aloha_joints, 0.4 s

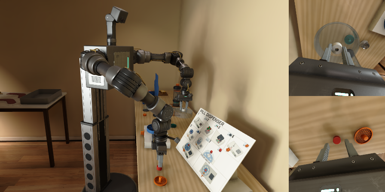R joints 82 32 -124 86 -51 -4 -62, 518 -300 48, 1 0 -100, 45 -89 0, 50. L joints 91 36 -114 97 -67 -2 -93, 522 288 156, 0 0 -100, -89 -45 0, 32. Torso joints 896. Base. Camera 756 -1108 630, -37 89 -26, 92 39 2
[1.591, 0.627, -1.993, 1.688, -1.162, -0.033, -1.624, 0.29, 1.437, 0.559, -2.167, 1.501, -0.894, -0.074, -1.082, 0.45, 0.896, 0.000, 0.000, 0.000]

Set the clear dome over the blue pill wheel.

[1.591, 0.446, -1.927, 1.915, -1.235, -0.096, -1.227, 0.22, 1.438, 0.560, -2.167, 1.503, -0.894, -0.075, -1.082, 0.45, 0.896, 0.000, 0.000, 0.000]
